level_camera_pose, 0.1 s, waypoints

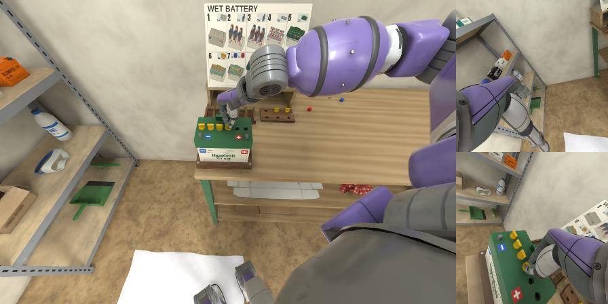R 2 345 372, 0 100 -1, -61 1 79, 0, tips 16 38 124, 16 54 125, 6 46 63, -11 43 56. L -480 274 -14, 0 100 0, 46 0 -89, 96, tips 15 12 123, 21 -106 124, 4 -106 125, -13 -107 122. Base. Head -27 53. Camera 1369, 0 80 60, 100 0 0
R501586343500600499439501579000t500500500i500500500m500500500r500500500 L380568246500600500546500411096t500500500i500500500m500500500r500500500 B500500500 E500500

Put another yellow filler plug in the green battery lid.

R501587343500600500499500600000t502513495i502488496m500499501 L380568247500600500546500411096 E504496
